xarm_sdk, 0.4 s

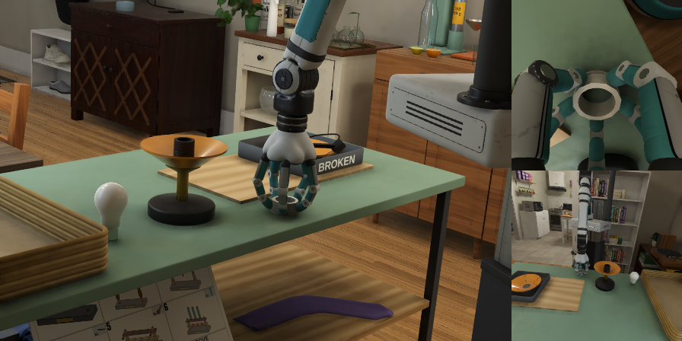R 468 235 22, 0 0 -100, -38 92 0, 46, tips 0 -31 147, 29 -9 146, 19 25 146, -19 25 147, -30 -9 146. Camera -991 922 554, 88 -37 -28, -37 -93 7
arm.set_servo_cartesian([468.3, 235.1, 21.6, 179.9, 0.1, -157.5])
arm.set_gripper_position(249)
arm.move_thumb(0.0, -30.6, 146.6)
arm.move_index(28.9, -9.2, 145.9)
arm.move_middle(19.1, 25.1, 146.5)
arm.move_ring(-18.5, 25.3, 146.7)
arm.move_little(-29.8, -8.9, 146.3)

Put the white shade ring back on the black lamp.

arm.set_servo_cartesian([469.5, 243.3, 90.8, 179.9, 0.0, -138.7])
arm.set_gripper_position(169)
arm.move_thumb(0.0, -14.3, 139.6)
arm.move_index(10.3, -3.2, 137.1)
arm.move_middle(5.3, 7.5, 136.5)
arm.move_ring(-4.5, 6.3, 135.7)
arm.move_little(-8.5, -2.6, 135.8)
